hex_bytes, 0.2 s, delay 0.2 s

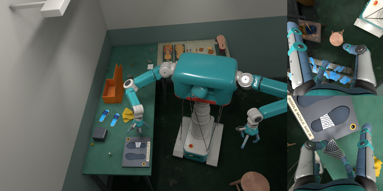R -253 1494 889, -14 97 -18, -31 13 94, 47, tips 0 -31 123, 83 0 119, 0 29 123, -76 0 122. L 484 1411 716, -2 98 -19, -76 11 64, 56, tips 0 35 123, 96 0 109, 0 -35 123, -93 0 111. Base. Camera 1598, -11 77 63, 99 14 0

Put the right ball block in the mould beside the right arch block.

8F66B18DC6FA7199AABF38008008008008008008008008008008008008008008008008008008F38008008008008008008008008008008008007F97FF803
